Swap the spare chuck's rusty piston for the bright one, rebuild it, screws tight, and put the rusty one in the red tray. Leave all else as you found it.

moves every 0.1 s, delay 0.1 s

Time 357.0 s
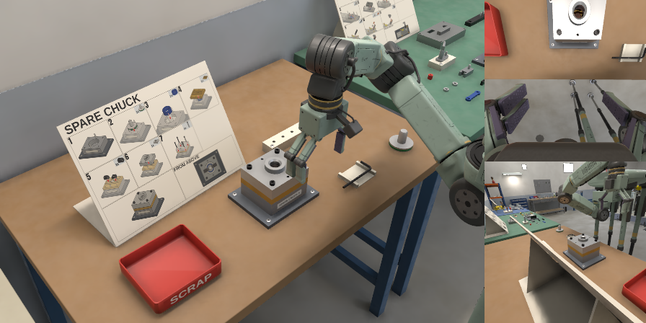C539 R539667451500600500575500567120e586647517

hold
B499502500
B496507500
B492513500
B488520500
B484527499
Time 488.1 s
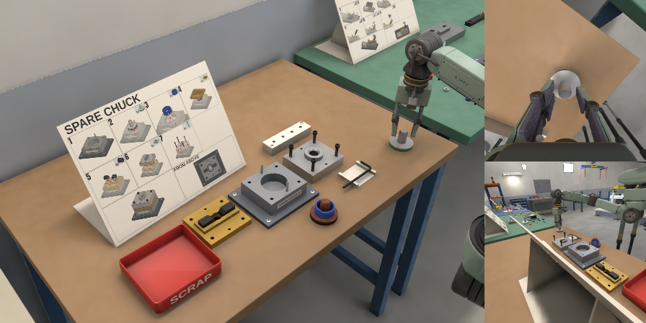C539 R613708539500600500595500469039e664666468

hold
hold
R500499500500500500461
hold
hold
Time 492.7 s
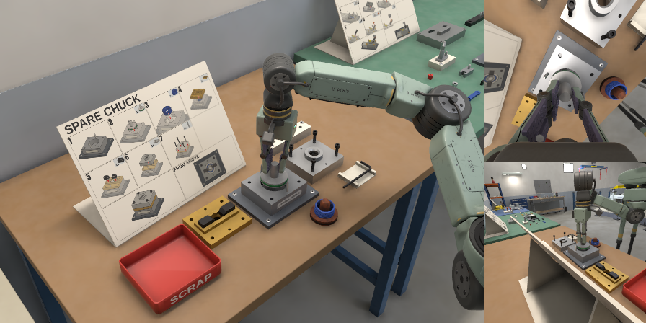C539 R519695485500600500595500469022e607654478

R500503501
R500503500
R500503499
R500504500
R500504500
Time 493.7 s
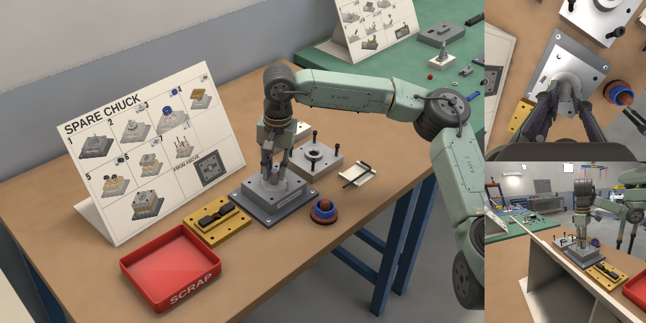C539 R519701486500600500595500469022e608656479

R500504500
R500504500
R500503500
hold
R500498500
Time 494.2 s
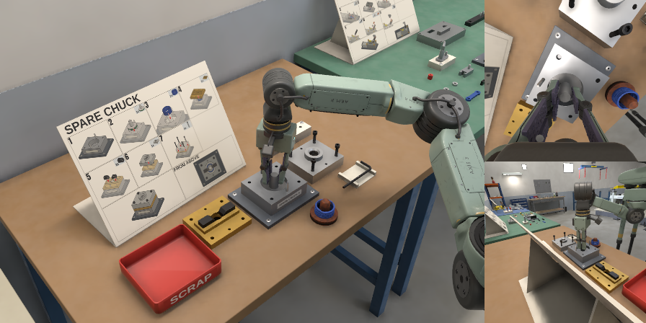C539 R519704486500600500595500469022e608658480

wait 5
R500500500500500500516
hold
hold
hold
hold
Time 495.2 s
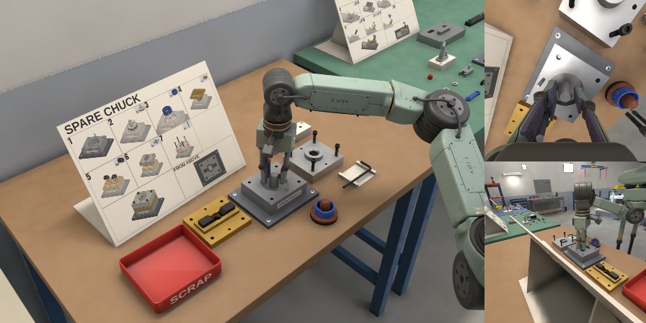C539 R519704486500600500595500469034e608658480

hold
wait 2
R501488499
R503478498500498500525
R511476493500490500500
R522482488500481500500
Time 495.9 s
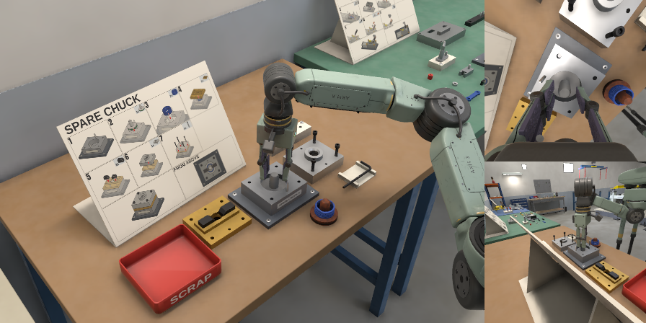C539 R520699485500600500595500470039e608656479

R530490482500474500500
R535497478500470500500
R537500477500467499500
R538501478500467499500
R535505480500470499500
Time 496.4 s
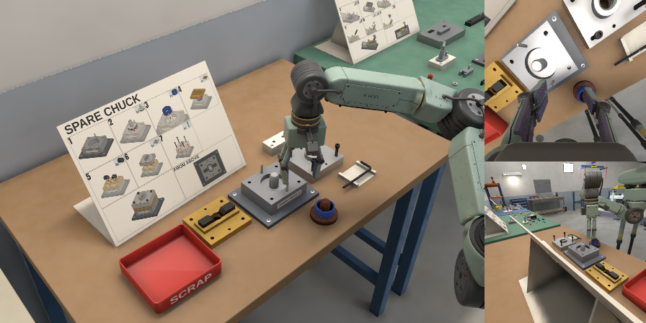C539 R536694475499600501598500518063e623657479

R531510482499473499500e528508498
R520515488499482499500e522499495
R509517494499492499500e512499497
R503512498
hold
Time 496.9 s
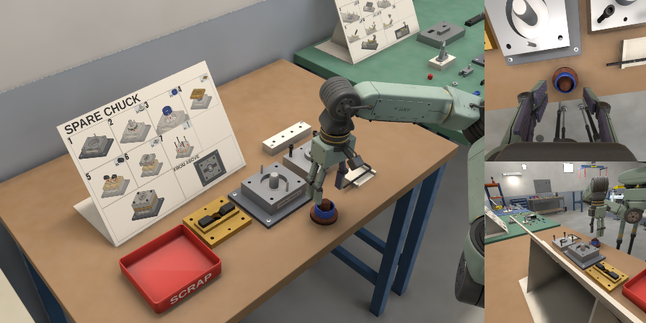C539 R549700468500600501584500555063e636660478

R500500500500500500500
hold
R499501500
R500509500
R500517500500499500500
R500521500
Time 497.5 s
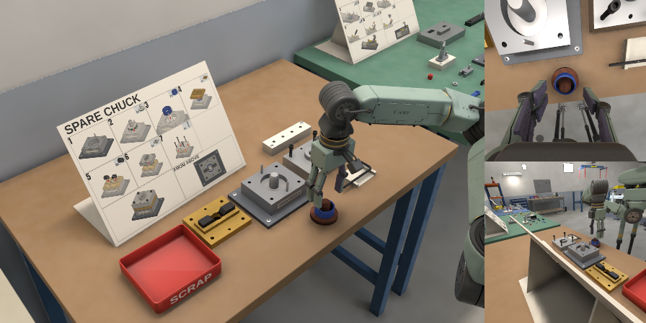C539 R549702468500600500583500555063e636661479

R500519500
R500510500
hold
R500500500
R500500500500500500460
R500500500500500500460
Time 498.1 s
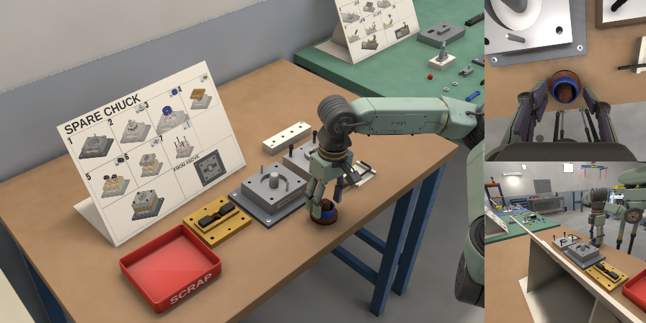C539 R549710468500600500583500556064e637665480

R500500500500500500460
R500500500500500500460
R500500500500500500460
R500500500500500500490
R500500500500500500490
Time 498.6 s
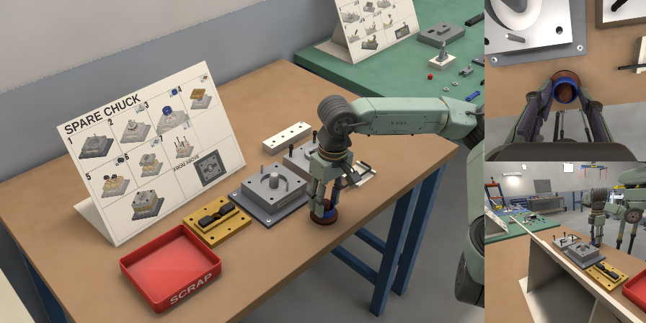C539 R549710468500600500583500556046e637665480

R500500500500500500490
hold
hold
hold
hold
R500488500
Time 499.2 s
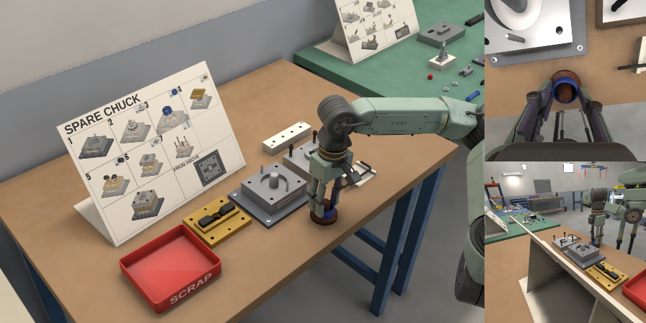C539 R549710468500600500583500556046e637665480

R500475500
R499466500
R496464502
R486467508
R475474515
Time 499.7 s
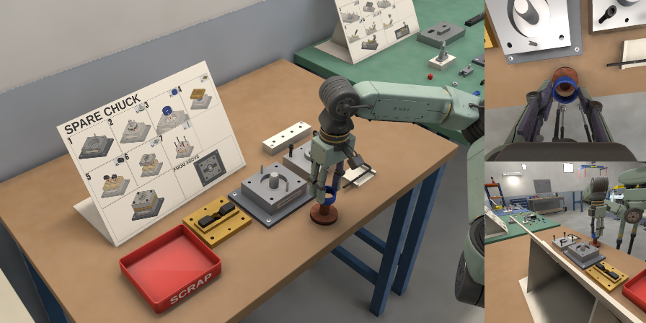C539 R548697468500600500583500556046e635659478

R464486521
R457496525
R454500527
R456502526
R467511520501500501500
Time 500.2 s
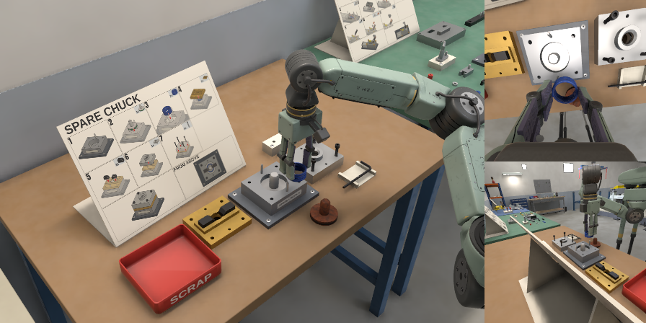C539 R529689479501600499583500556046e615656479

R480521513
R492525506e498509503
R497524501
R500514500
hold
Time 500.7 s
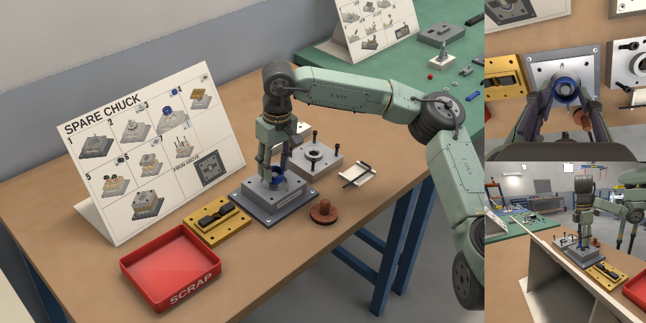C539 R519699485500600500583500556046e607660480

hold
R500500500
R500501500
R500502500
R501504500
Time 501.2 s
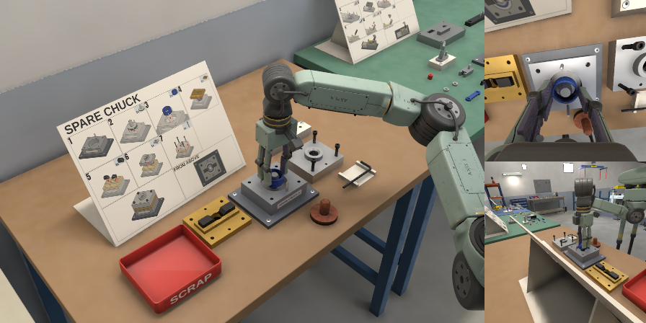C539 R519701485500600500583500556046e607660481

R501505500
R500505500
R500505500
R500505499
R500505500
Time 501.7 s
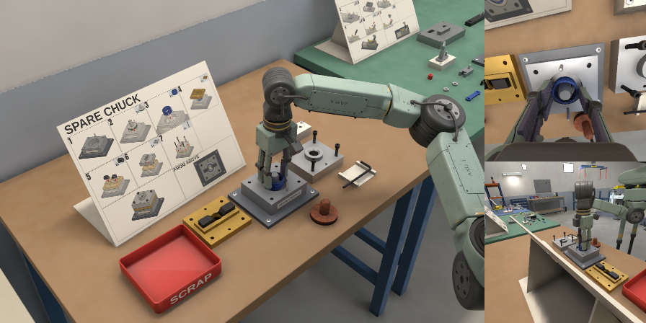C539 R519703485500600500583500556046e607662481

R500505500
hold
R500500500
hold
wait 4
R500500500500500500512
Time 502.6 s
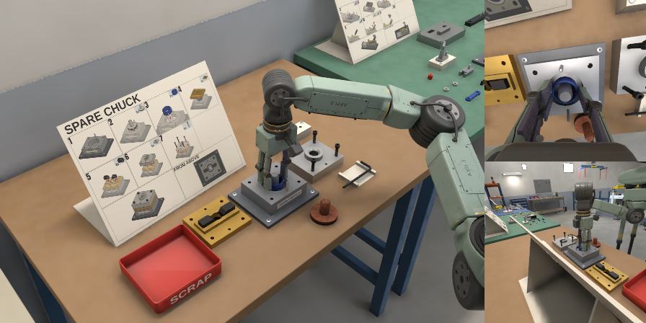C539 R519704485500600500583500556046e608662481

hold
hold
hold
hold
hold
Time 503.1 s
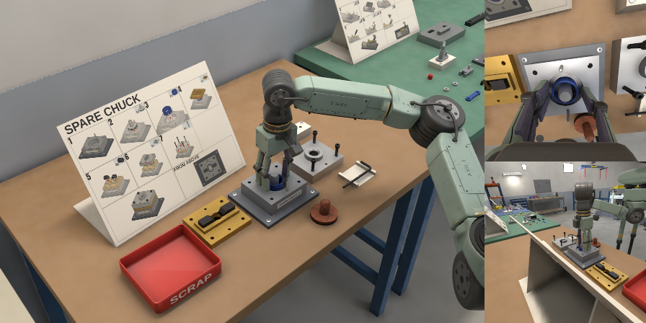C539 R519704485500600500583500556058e608662481

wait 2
R500489499500501500500
R497478498500503500492
R489476493500512500500
R481481488500522500500
R476489484500529500500
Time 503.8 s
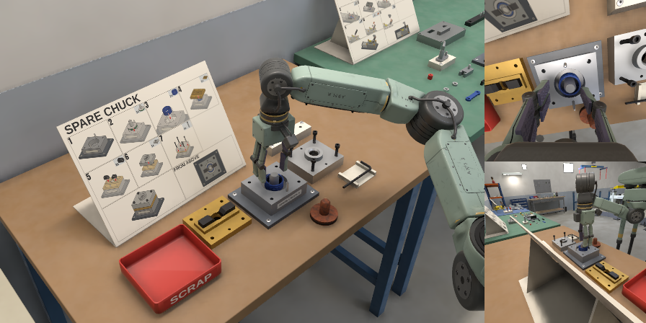C539 R516696483500600500589500545051e605658480

R473496482500532500500
R472500480500533500500
R472501481500533500500
R472500481500534500500
R472500481500533500500
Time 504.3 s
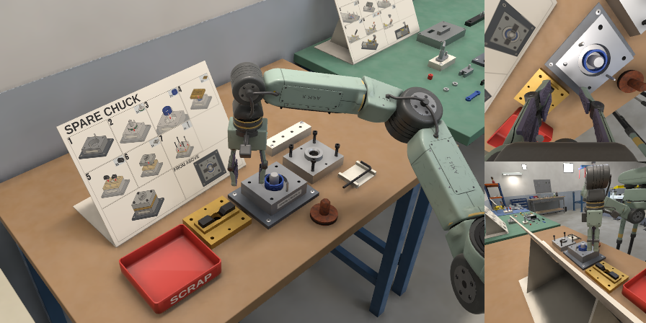C539 R501694473501600500599499486050e591653474

R472501481500532501500
R472503481500533501500e474504490
R475510483500530500500e476510493
R479519486500525500500
R486523491500517501500
